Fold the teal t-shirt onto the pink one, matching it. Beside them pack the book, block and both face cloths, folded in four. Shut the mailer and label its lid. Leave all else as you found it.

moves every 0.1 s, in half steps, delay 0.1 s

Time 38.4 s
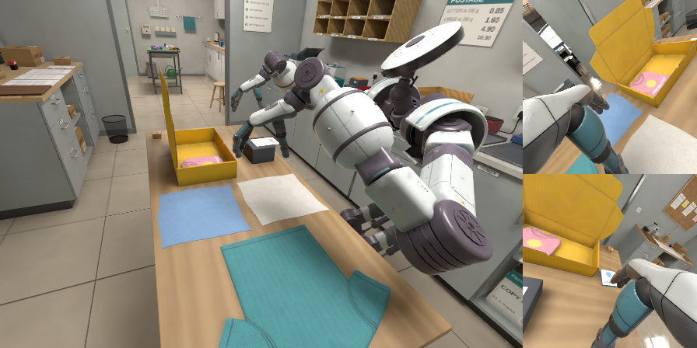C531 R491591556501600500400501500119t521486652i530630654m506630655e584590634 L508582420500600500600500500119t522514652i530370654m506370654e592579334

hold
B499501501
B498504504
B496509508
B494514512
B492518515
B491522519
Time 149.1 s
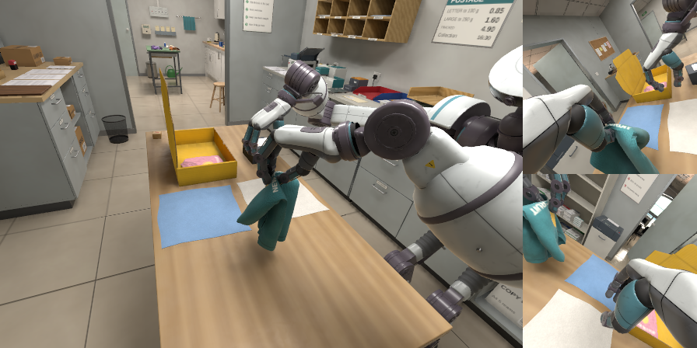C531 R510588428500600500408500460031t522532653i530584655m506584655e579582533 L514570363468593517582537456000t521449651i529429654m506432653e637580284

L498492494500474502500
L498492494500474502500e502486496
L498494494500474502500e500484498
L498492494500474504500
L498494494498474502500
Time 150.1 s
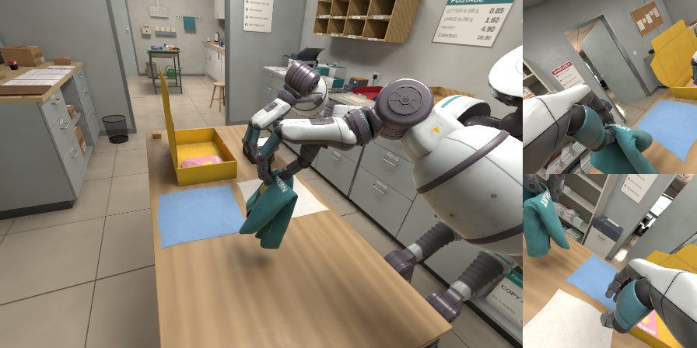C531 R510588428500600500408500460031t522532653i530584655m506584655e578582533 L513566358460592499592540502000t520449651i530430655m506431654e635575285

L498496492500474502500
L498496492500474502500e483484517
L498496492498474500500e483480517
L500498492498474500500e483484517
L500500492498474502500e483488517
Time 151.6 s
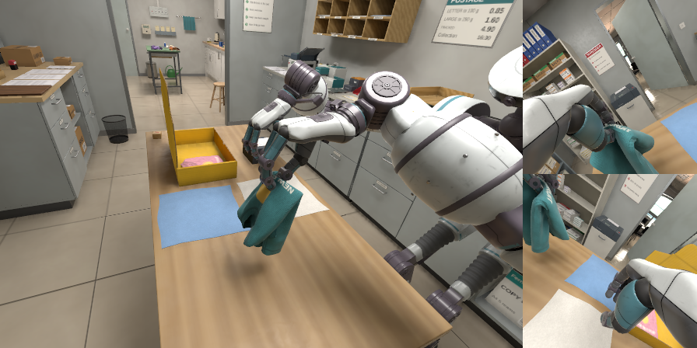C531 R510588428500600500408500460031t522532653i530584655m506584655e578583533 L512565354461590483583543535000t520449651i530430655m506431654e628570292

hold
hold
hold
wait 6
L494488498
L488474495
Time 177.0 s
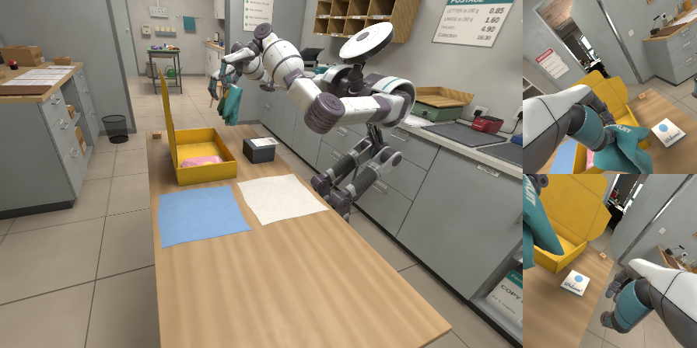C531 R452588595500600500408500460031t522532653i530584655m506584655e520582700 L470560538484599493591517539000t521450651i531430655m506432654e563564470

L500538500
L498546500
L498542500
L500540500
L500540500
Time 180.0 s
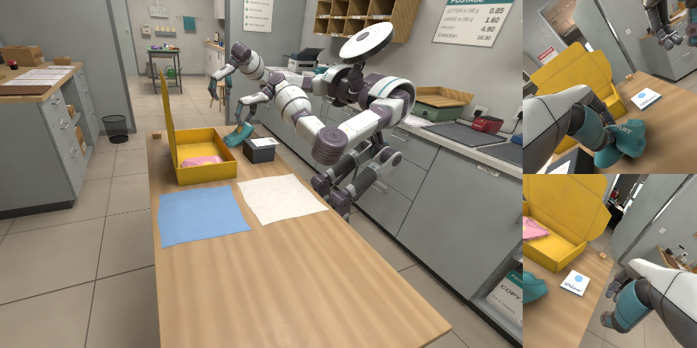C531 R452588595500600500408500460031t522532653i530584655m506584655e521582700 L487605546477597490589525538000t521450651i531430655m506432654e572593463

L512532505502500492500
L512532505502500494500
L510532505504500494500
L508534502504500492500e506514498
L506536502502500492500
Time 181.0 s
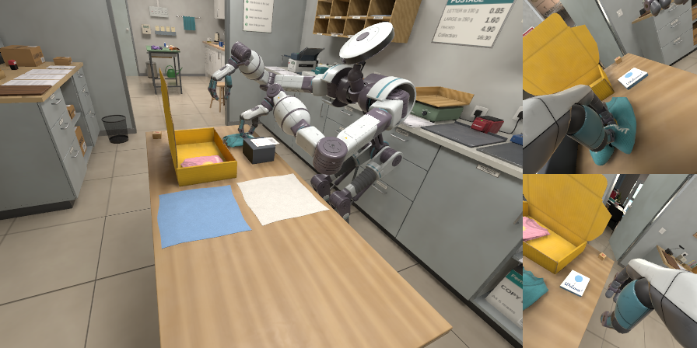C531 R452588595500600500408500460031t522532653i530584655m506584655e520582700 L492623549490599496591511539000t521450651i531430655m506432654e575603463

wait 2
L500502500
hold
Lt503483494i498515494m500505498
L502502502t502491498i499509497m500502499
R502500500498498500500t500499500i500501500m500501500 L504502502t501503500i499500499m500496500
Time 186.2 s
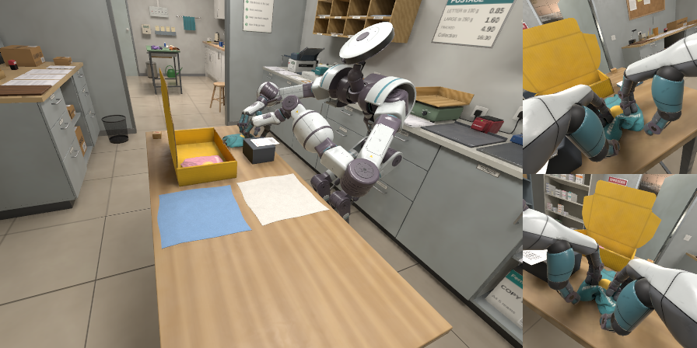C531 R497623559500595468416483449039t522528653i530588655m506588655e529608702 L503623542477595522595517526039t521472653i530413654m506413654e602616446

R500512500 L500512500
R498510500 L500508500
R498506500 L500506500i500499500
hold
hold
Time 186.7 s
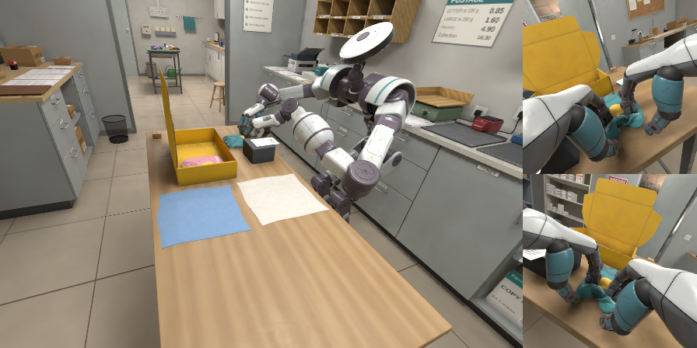C531 R497625559500595468416483449039t522528653i530588655m506588655e529609702 L503625542476594523595518526038t521471653i530413654m506413654e603617446

Rt499500500 L498506500
R498506498t499503500i500497500m500497500 Lt500498500i500503500m500502500
R496506498t500506499i500495499m500497499 L496506500t500496500m500501500
R494506498t501516497i499490498m500494498 L494506498t501490498i500507499m500503499
R494506498t502527492i499483495m500490497 L492506498t501482496i500511497m500506498
R496504498t502524492i500483495m500491497e498494500 Lt501480494i500514496m500508498
R498502498t502524490i500482494m500490497 L496502500t501485496
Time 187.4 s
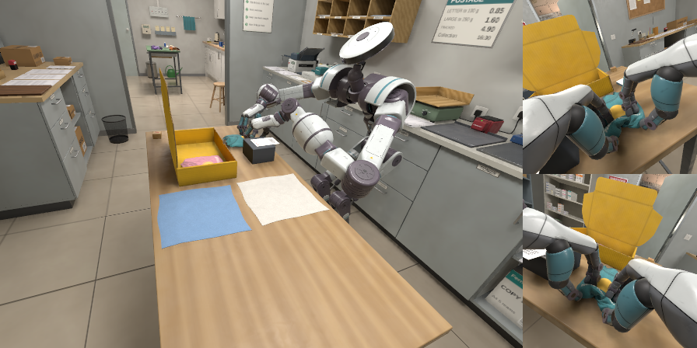C531 R496626558500595468416483449014t523545650i529577653m506581653e529609701 L502626542476595523595518526023t522461651i530419653m506416653e603617446

R496502498t502519493i500484495m500492498 L496502500t501491498i500508499m500505500
Rm500492498 L496504500m500504500
R496502498t502521492i499482494m501491498 L496502500t501492498i499508498m500505500
R494504498t502522491i499481493m501490498 L496504500t501490497i499509497m500506499
R494504498t502523490i499480492 L494504498t501489497i500510497
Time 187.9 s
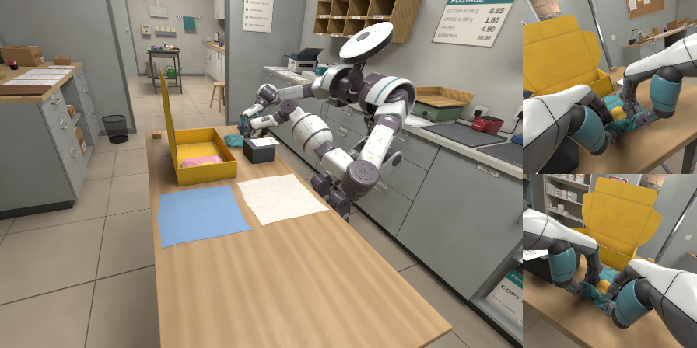C531 R495626558500595468416483449002t523551649i530573653m506574652e529608701 L501626541476594522595518526007t523451649i530426653m506423653e603617446

R494504498500500500500t503525489i500479492m500489496 L494504498m500505499
R494506498i500478492 L494504500t501488496i500511497m500505499
R494506498 L494504500m500505499
R494506498t502527488i498478491m501490496 L494506498t501487496i499511497
R494506498i498478490m501490496 L492506498i499512496m500505498
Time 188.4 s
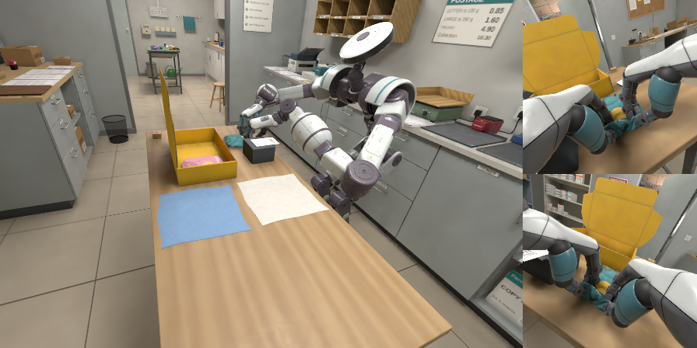C531 R494626557500595467416482449001t524550650i531572654m506571653e528608701 L500626541476595522595518526005t523451650i530426653m506426653e602617447

R494506498t502528487m501489496 Lt501486495
R496506498i499477490m500489496 Lt501485495i500512496m501505499
hold
Rt502529487 Li500513496
Ri499476490m501489495 Lm500506498
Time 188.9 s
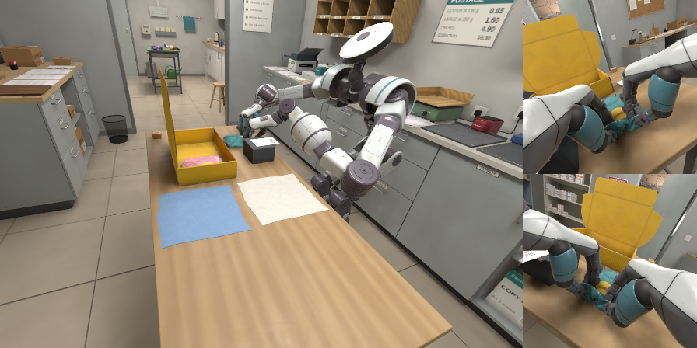C531 R493626557500595467416482449000t523550650i529572654m506570653e528609700 L499625541476594522595518526004t523451651i530427654m506427653e602617447

Lt501484494
Li499513495
Rt505530486 Lm500506498
hold
R496502502m500489495 L496502500
R494494504 L496494498
R490488505 L496488498e494486496
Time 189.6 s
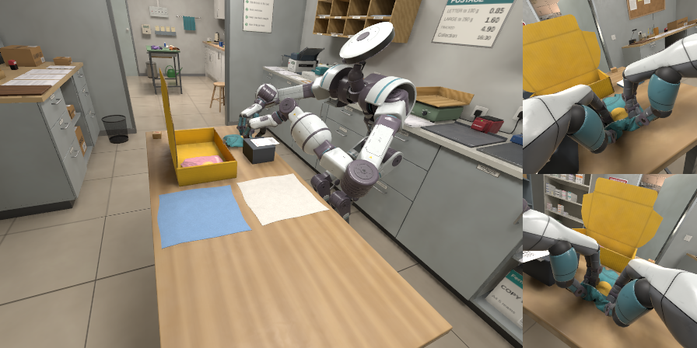C531 R493625557500594467416482449000t521550651i524572654m506570653e528608700 L499625541476594522595518526004t522451651i529427654m506428653e602617447

R490482505i505475490 L496484498i500514495
R492480506t505531486 L496480496t501490497i500510497m500504499
R492478506 L498478496t500496499i500505498m500502499
R492480506t504529486i491483491m502489495 L496480496i500506498
R492480504i490485493 L496482496
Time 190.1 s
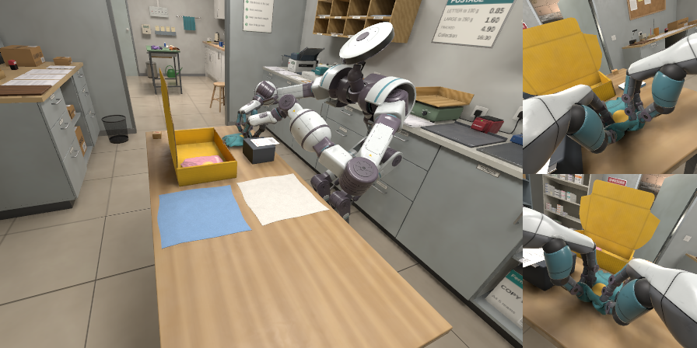C531 R491621558500595468416483449000t521554650i539563652m505568653e527606701 L498621540476595523595517526005t522452652i529427654m506428654e601614446

R490482503i492483492m501488495 L494482496
R490480503i496480490 L494480494t500493498
R490480505t508528487i497479490 L494480494t500490497i500508498m500503499
R492482506i499478490 L492480492t501488496i500509497m501504499
R492486506 L494484492t501486495i500510496m501505498
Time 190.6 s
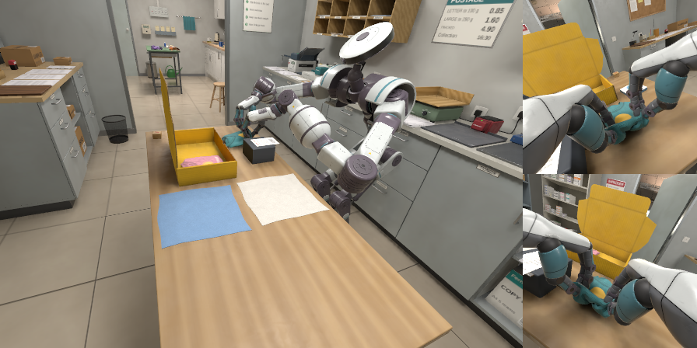C531 R489615559500595467416483449000t515555649i529567654m504570654e526604700 L497616539477595523595517526004t522453652i530428654m506428653e599611446

Rm502485493 Lt501484494i499512496m500506498
Rt508528486 Lt501481493i499513495
hold
Lm501506498
R496494502 L496494496i500514495
R492482500502500502500 L492484494498500500500
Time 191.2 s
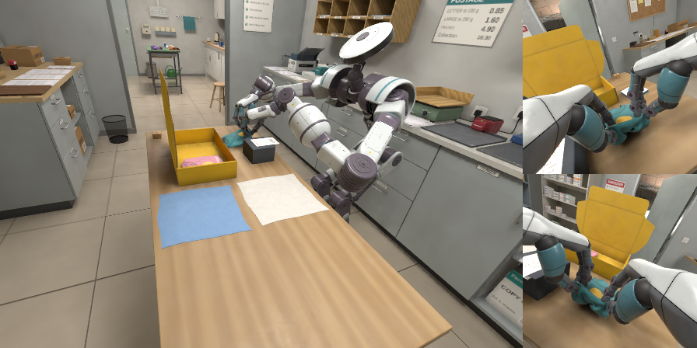C531 R488614560500595467416483449000t518555650i535566654m505570655e526603700 L496614539476595523595518526003t523452652i530429654m506429654e598610446

R488474499502500504500e490484493 L490474491496498502500t501481493i499514495m500506497e490476497
R486472499 L489472489
R484470499500500504500 L489470489496500502500
R484470499502500504500 L487472489
R482470499502502504500 L485470489498498502500t501480493
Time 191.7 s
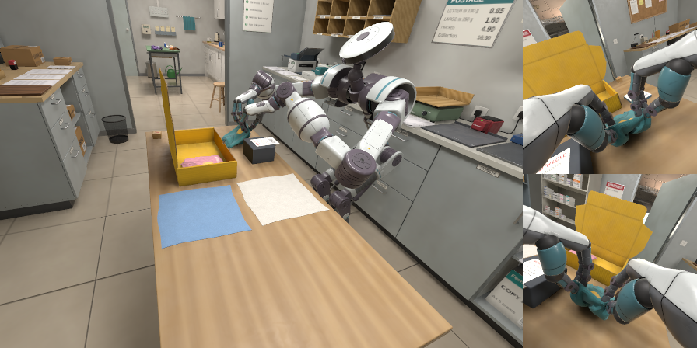C531 R485607559498595468416481449000t518555650i535566654m505570655e523601698 L493608537475595520595519525003t523452652i530429654m506430654e595606446

R482470497 L485468487498498502500
R480470497502500504500 L485468485496498502500
R480470497502500504500 L483468485i499515494m500507497
R478468497 L481468483496498502500t501480492
R474468495502502504500 L479468483e490474497
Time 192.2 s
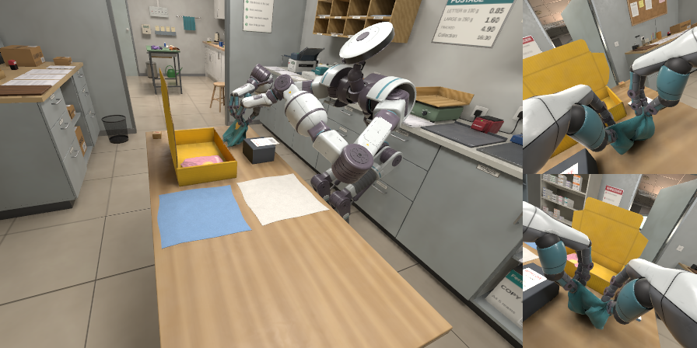C531 R480599557495595469417479449000t518556650i535566654m505570655e520598694 L489599535474595518594521525003t523452652i530428654m506429654e592601447

R472468494i494479490 L477468481498500502500
R474468497502500504500e489482489 L477466481496500502500
R476468497502500504500e489480489 L481466483496498504500
R478466499502502504500i498476489 L483466483
R482466501502502504500 L487466483498498502500
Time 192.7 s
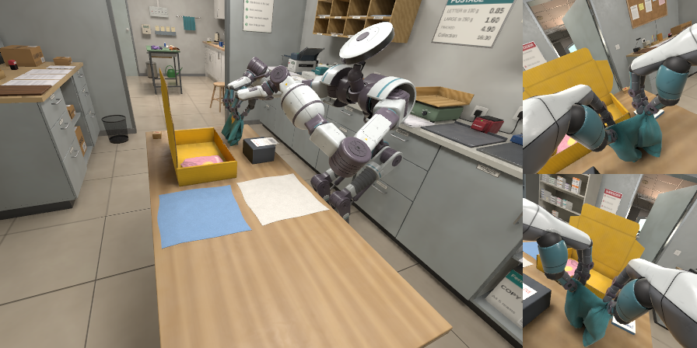C531 R474591554492595469417477449000t517556650i530567654m505570655e516595688 L483591532472595515594523525002t523452652i529428654m505430654e588595448

R484464501 L491464483
R486466503500500502500 L493464486498498502500
R488464503m502485493 L495464486
R490464505500502502500 L495464488
R492464506500502504500 L497462488498498502500e498474496
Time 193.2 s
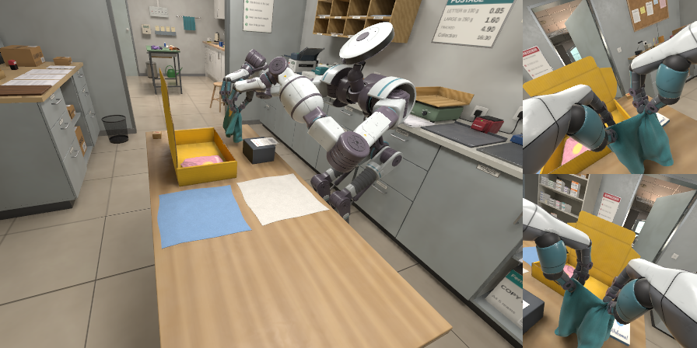C531 R470582553491595469417475449000t517556650i530567654m505570655e513591684 L480582531471595514594525525002t523452652i529428654m505430654e585590449

R494472506 L499472488
L501486490
R496498508
hold
hold
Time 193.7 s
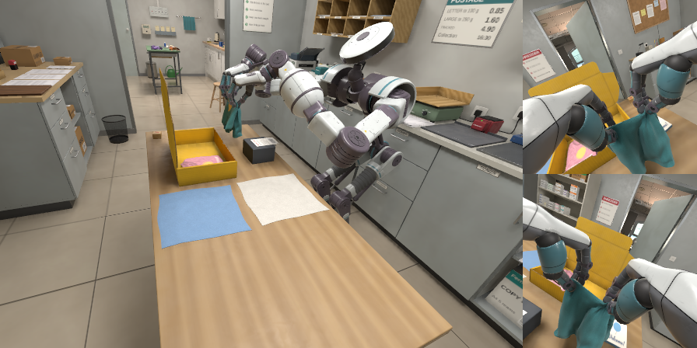C531 R470576553489594468417474450000t517556650i530567654m505570655e512589683 L479576530470595514593526525002t523452652i529428654m505430654e584587449

hold
hold
hold
hold
hold
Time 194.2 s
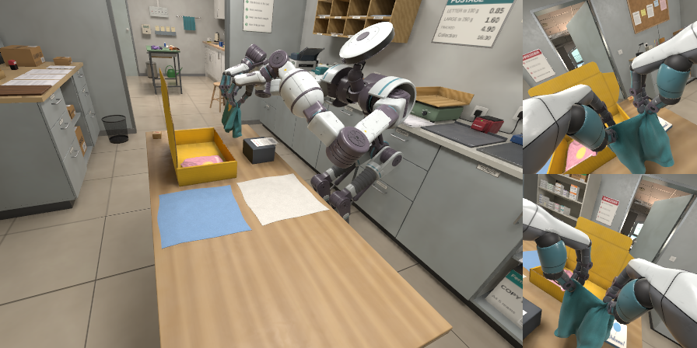C531 R470576553489594468417474450000t517556650i530567654m505570655e512589683 L479576530470594514593526525002t523452652i529428654m505430654e584587449

hold
hold
hold
hold
hold
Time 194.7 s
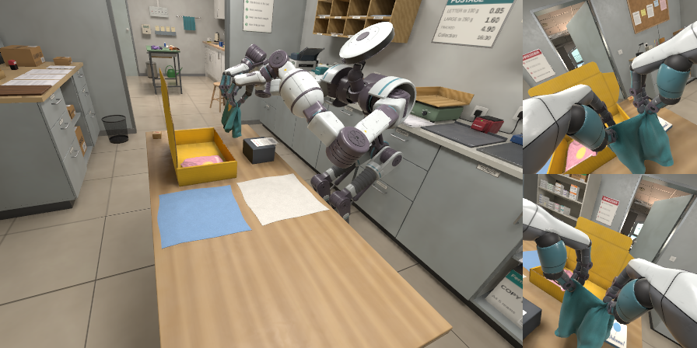C531 R470576553489594468417474450000t517556650i530567654m505570655e512589683 L479576530470594514593526525002t523452652i529428654m505430654e584587449

hold
hold
hold
hold
hold
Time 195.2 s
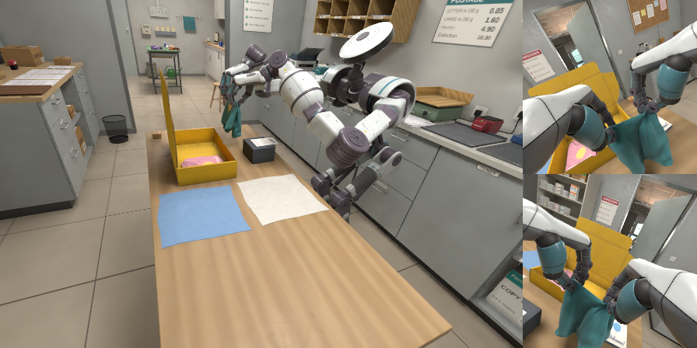C531 R470576553489594468417474450000t517556650i530567654m505570655e512589683 L479576530470594514593526525002t523452652i529428654m505430654e584587449

hold
R494490500 L499488486500498502500
R492478494500500502500 L495478482
R491474489 L495472478500500502500
R491474489500502504500 L495472480498500502500
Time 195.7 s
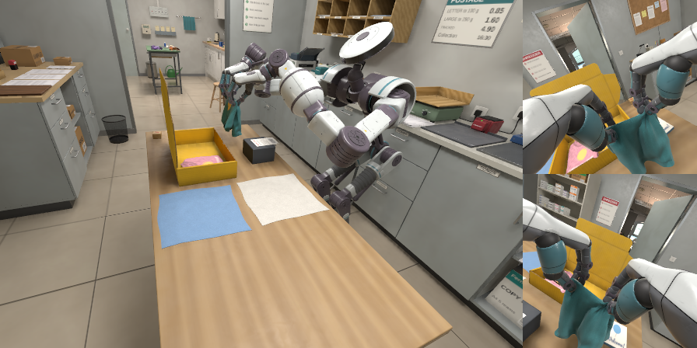C531 R469574551489594468418473450000t517556650i530567654m505570655e511588681 L479574529469594514593527525002t523452652i529428654m505430654e584586449

R493474490 L493472480498498504500
R492474492500500504500 L493474482
R493474490 L495474482
R493474490498500504500 L495474482500500504500
R493474488e493484488 L493472482
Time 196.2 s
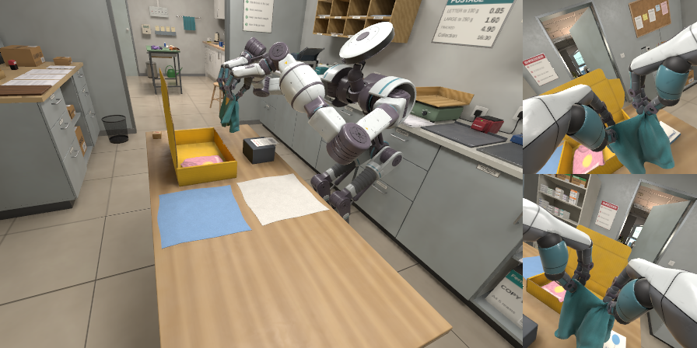C531 R468567547487594467418471450000t517556650i530567654m505570655e509585675 L477567525468594513593529525002t523452652i529428654m505430654e584583449

R493476488 L495476482498498504500e504482492
R494484494 L497484488
R498494500500500502500
L500498496500500500500
R498500506
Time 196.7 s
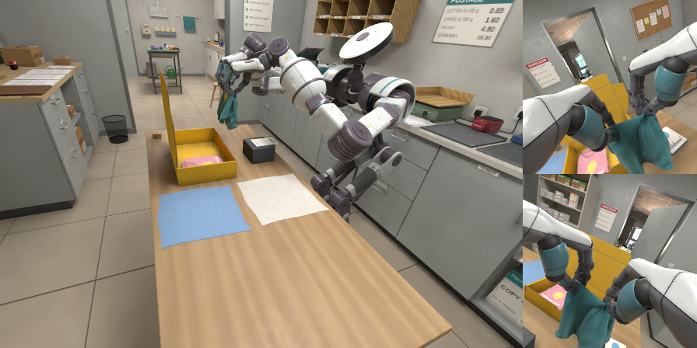C531 R467562544486593466419469450000t517556650i530567654m505570655e507583672 L475563523465593512592531525002t523452652i529428654m505430654e584580448

hold
hold
hold
hold
hold
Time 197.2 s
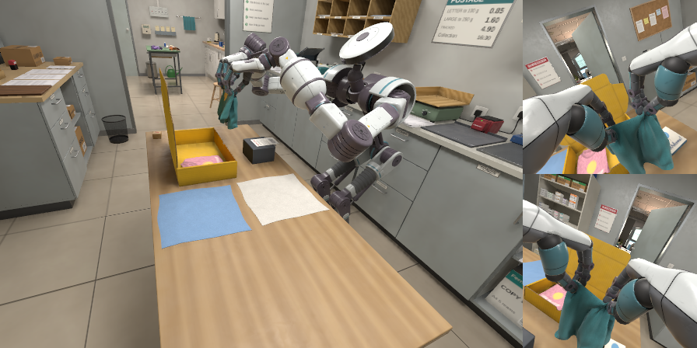C531 R467562544485593466419469450000t517556650i530567654m505570655e507583673 L475562523465593512592531524002t523452652i529428654m505430654e584580448

hold
hold
hold
hold
hold
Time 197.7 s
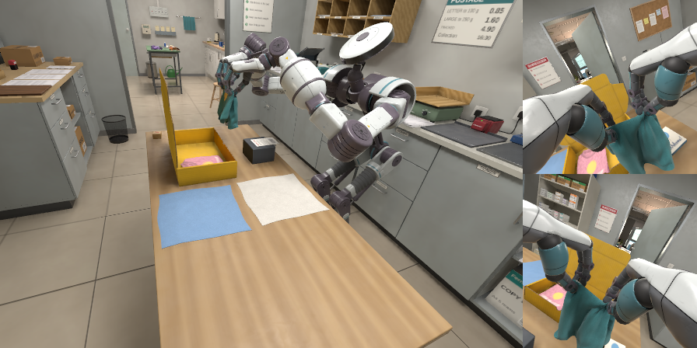C531 R467562544485593466419469450000t517556650i530567654m505570655e507583673 L475562523465593512592531524002t523452652i529428654m505430654e584580448

R497514510 L498514504
R495530516 L495528512
R493538520 L495536516
R493536518 L495536514
R495536514 L495536510
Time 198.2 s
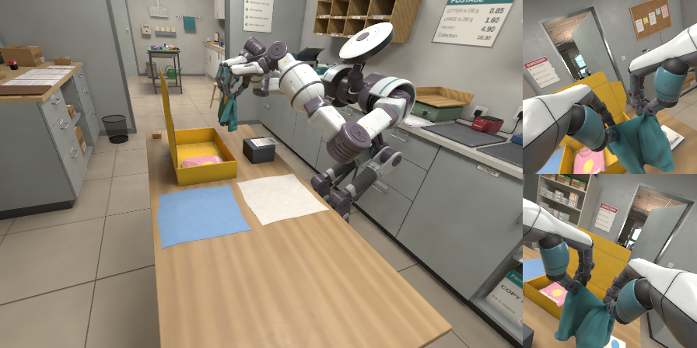C531 R466567547485593466419469451000t517556650i530567654m505570655e509586676 L475567525465593512592531525002t523452652i529428654m505430654e584583449

R495536512 L496534506
R498534508 L496534504
R498536506e509510517 L498536502
R496536504500502502500 L498538498500500502500
R494538502498500504500 L496538496500500504500e514520493
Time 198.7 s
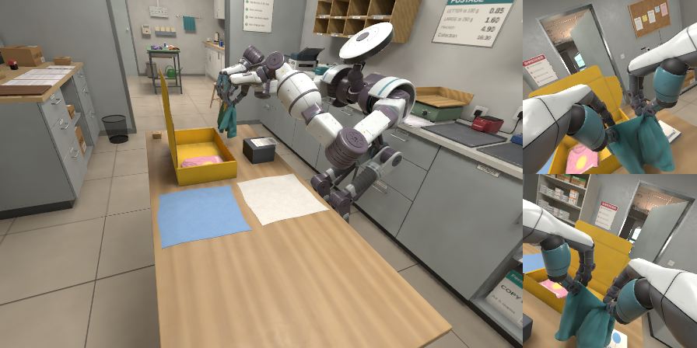C531 R465577549485593466419469451000t517556650i530567654m505570655e511590680 L474577528465593512592531525002t523452652i529428654m505430654e584588450

R494538500498500504500 L496538494498500504500
R496534502498500504500 L496532494498498504500
R502528504 L502528498500498504500
R510522507498500504500 L512522503500500504500
R519518511 L522518505498500504500
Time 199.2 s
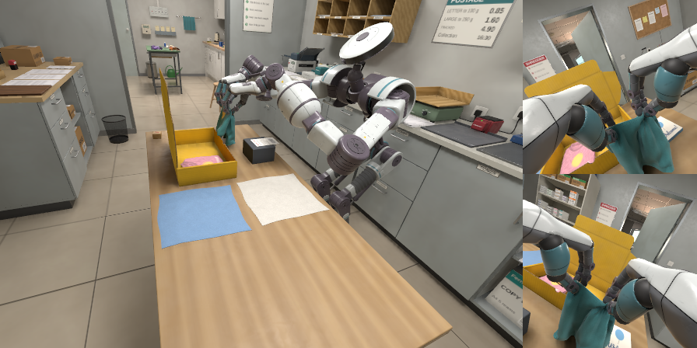C531 R464586549483592465420466451000t517555650i530567654m505570655e514595684 L473586528462592511591534525002t523452652i529428654m505430654e587594449

R527514514500500504500 L528516508
R529516516 L529518510500500502500
R527518516498500502500 L528518508500500502500
R525520513 L526520507e514508493
R523522513502500498500 L524522507e512506495
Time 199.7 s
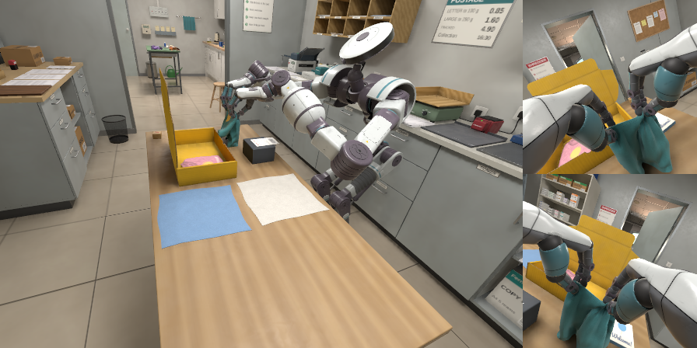C531 R471590551480591463421463452000t517555650i530567654m505570655e517598689 L480590530459591511590537524002t523452652i529428654m505430654e590599447

R523524511 L524522507500498498500e510510495
R521526511 L524524507
R521528511502500498500 L522526507500500496500
R521526513 L522528507
R521526511502500498500e511500519 L522528507
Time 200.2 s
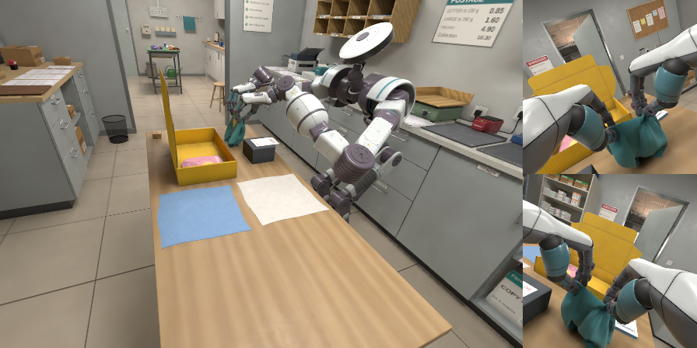C531 R477596554481591464420464452000t517555650i530567654m505570655e520601693 L486596533461591511590536524002t523452652i529428654m505430654e593601446

R519528511502500496500 L522528505500500498500
R517528511502500496500 L520526505502500494500
R516528509504500494500 L518528505502498492500
R516528509504500494500 L516528505500498492500
R516530509504500494500 L514528503500500494500e508504496
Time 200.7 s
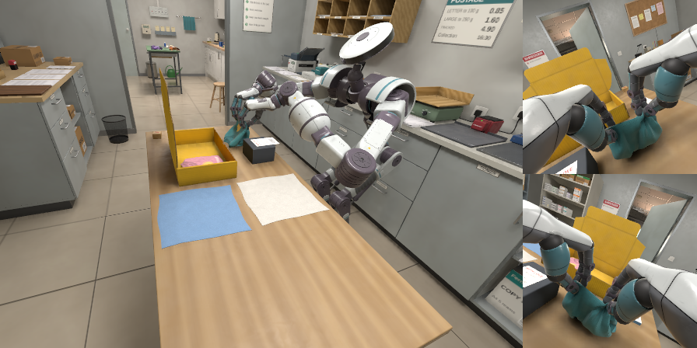C531 R483603557484592465419467451000t517555650i530567654m505570655e523602697 L491604536464593512591532525002t523452652i529428654m505430654e595606446

R514530509504500494500 L514528503502500494500
R514530507504500494500 L516530503502500492500
R514532507504500492500 L514532503502500492500
R514530509504500492500 L514530503502500492500
R512528509504500494500 L514530503500500492500
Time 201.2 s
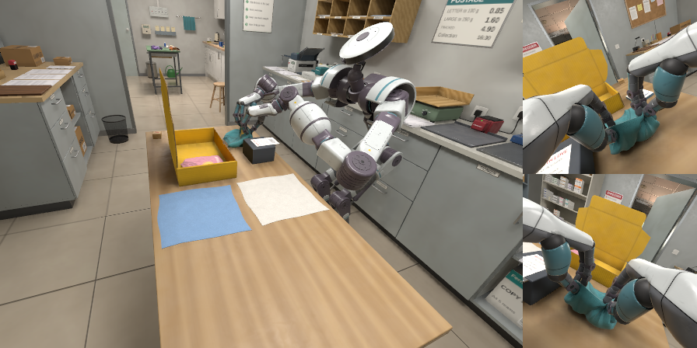C531 R487611558489594468417474450000t517556650i530567654m505570655e525604699 L495612537470594514593526525002t523452652i529428654m505430654e597608446

R512528507504500496500 L514528503500498494500
R512530507504500494500 L512528503502498494500
R512530507504500494500e506500506 L512530503502500494500e508506498
R510530507504500494500e505500510 L510530501500500494500
R510528507504500494500 L510526501500500494500
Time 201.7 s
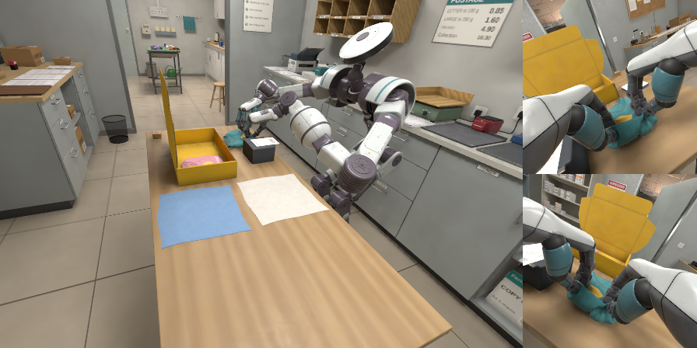C531 R491619560494596472416480449000t517556650i530567654m505570655e526605700 L499619539475596515595520525002t523452652i529429654m505430654e599612446

R506518506 L506518500
hold
hold
hold
R500502502t508525489i499479490m502486494 L502502496t501484494i500512496m501505498
Rt507512496i499488495m501492496 Lt500486495i500511496
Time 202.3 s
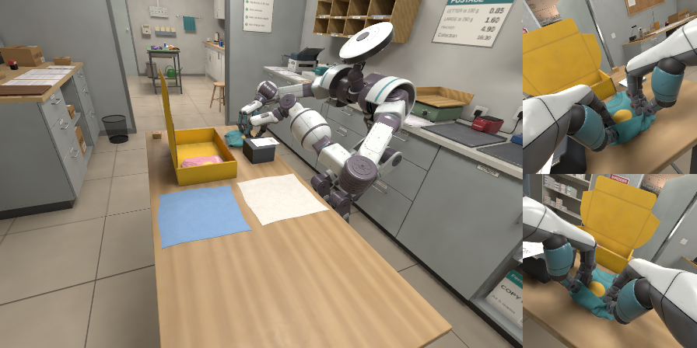C531 R492623561496596473416483449000t517556650i530567654m505570655e527605701 L501623540478596516595518525002t523452652i529429654m505430654e599613446

R502502504t505494502i501502499m501501498 L504502498t500491497i500508498m501503499
R502502504t506491503i502502500m501499499 L504502498t499499499i500503499m500499500
R504500504t506487503i500505500m501502499 L504502498t499507500i501496500m500495500
R504500504t503491502 L506500498t499504500i501498500m500498500
R506500502t501493501i500506500m500506500 L506500502t499506501i501495501m500495501
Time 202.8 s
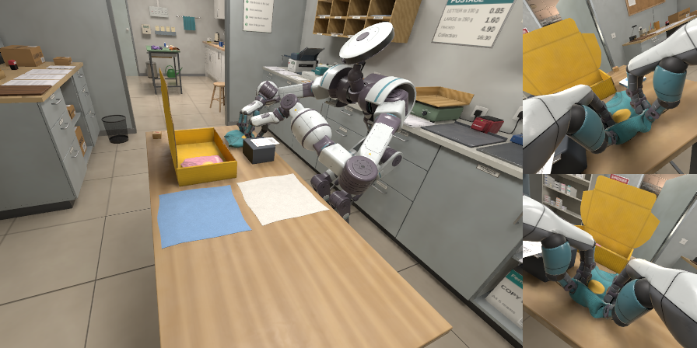C531 R493623561496596473416483449007t522544653i530572654m506572654e527605701 L501623539478596516595518525010t522457653i530427654m506426654e600613446

R506500502t499499500i500502500m500502500 L506500502i500497500
R506498502t499497499i500504500m500504500 L506500502t500506500i500495500m500493500
R506498502t499499500i500501500m500501500 L506498502t500501500i500499500m500497500
R508498502t500496500i500504500m500504500 L508498502t500503500i500497500m500496500
R508498504t500498500i500502500m500502500 L508498502m500499500
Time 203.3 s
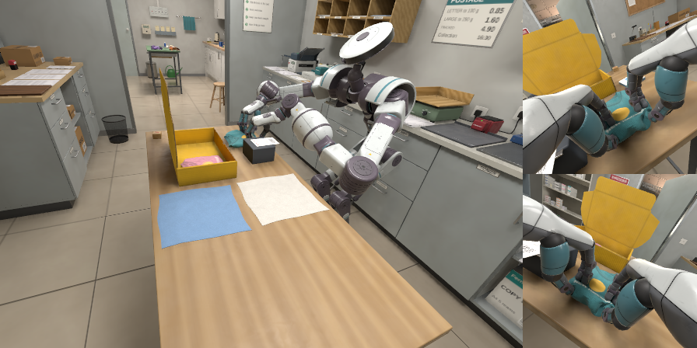C531 R494622562496596473416483449017t521539653i530576654m506577654e528605702 L503622540478596516595518525021t521462653i530422655m506420654e600613446

R506498504t500495500i500505500m500505500 L508498502t500505500i500495500m500496500
R506496504t500498500i500502500m500501500 L508496502t500502500i500499500m499500500
R508488506502500500500t500496500i500504500m500504500 L510486501498500496500t500504500i500496500m500497500
R507476510506502498500t500498500i500502500m500502500 L512474501498498494500t500501500i500499500m500499500
R507464514506502498500t500495500i500505500m500505500 L514462499498498494500t500504500i500495500m500496500
